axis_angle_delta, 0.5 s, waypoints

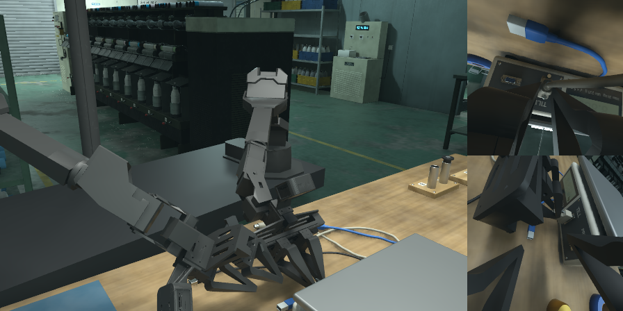R 533 -54 66, 44 65 -62, 77 8 64, 59. L 576 22 55, 86 -10 -50, 12 99 1, 14. Camera 866 -410 432, -71 63 -32, 66 75 1

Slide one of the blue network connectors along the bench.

right position: 0.0 0.0 0.0; rotation: 0.49 -0.17 0.86 0.1; gripper: 5.9
left position: -0.2 -0.1 -0.2; gripper: 3.6
